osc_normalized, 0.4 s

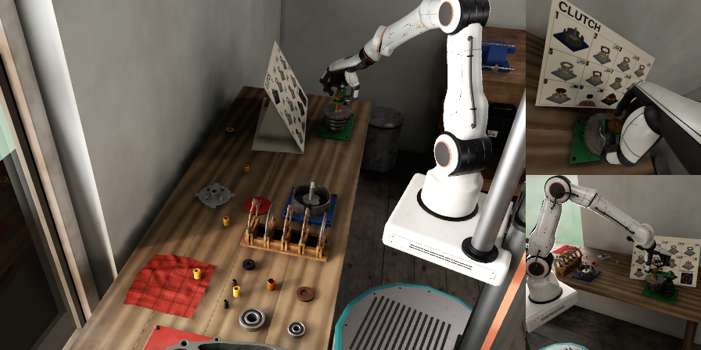R 556 -348 147, 3 -1 -100, 98 -17 3, 25, tips 24 34 154, 24 99 156, 9 62 105, -14 57 94, -30 55 84. Base. Camera -30 1226 1008, 40 -70 -59, -86 -51 1

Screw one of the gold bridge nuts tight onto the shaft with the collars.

[-0.001, -0.020, 0.003, 0.000, 0.000, 0.000, 0.66, 0.004, 0.022, 0.004, 0.003, -0.016, 0.000, 0.000, 0.000, 0.000, 0.000, 0.000, 0.000, 0.000, 0.000, 0.000, 0.000, 0.000, 0.000]
